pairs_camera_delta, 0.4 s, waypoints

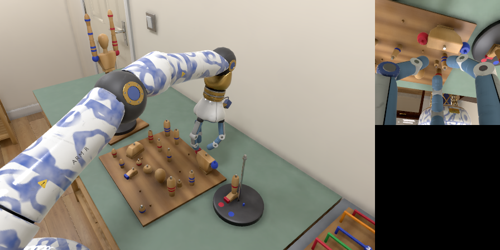R 44 56 810, -19 88 43, 32 47 -82, 32, tips 0 -24 146, 21 12 146, -21 12 147. Base. Camera 624, -1 -83 -56

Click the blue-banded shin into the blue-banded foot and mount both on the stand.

position x=-48 y=-37 z=+64 rotation rx=+10.4 ry=+13.1 rz=+20.6 grip=-1 thumb thumb_x=+0 thumb_y=+1 thumb_z=+0 index index_x=+0 index_y=+0 index_z=+0 middle middle_x=+0 middle_y=+0 middle_z=+0 | base forward=+0 left=+0 turn_left=+0.0
